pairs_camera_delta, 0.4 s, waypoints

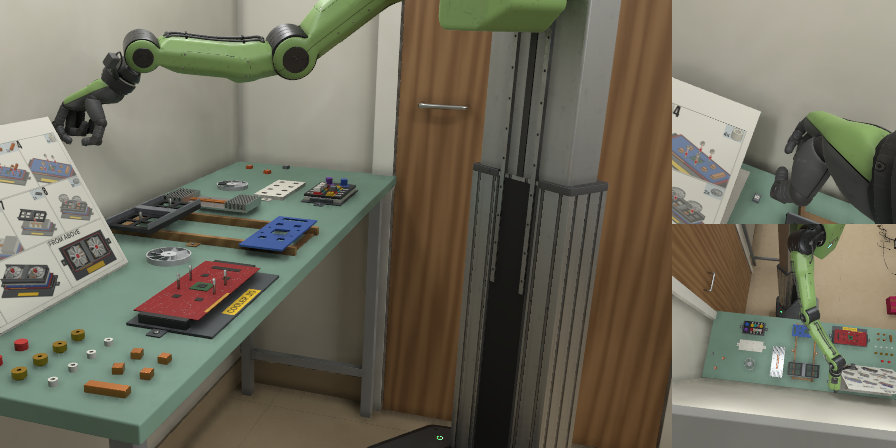R -493 -146 1346, -15 99 5, -93 -15 32, 12, tips 18 28 106, 18 67 108, 6 43 74, -10 40 66. Base. Camera 454, 3 -96 -28

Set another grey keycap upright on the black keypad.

position x=-4 y=+94 z=+27 rotation rx=+0.1 ry=+0.1 rz=+0.1 grip=-1 thumb thumb_x=+0 thumb_y=+0 thumb_z=+1 index index_x=+0 index_y=-1 index_z=+0 middle middle_x=+0 middle_y=+0 middle_z=+0 ring ring_x=+0 ring_y=+0 ring_z=+0
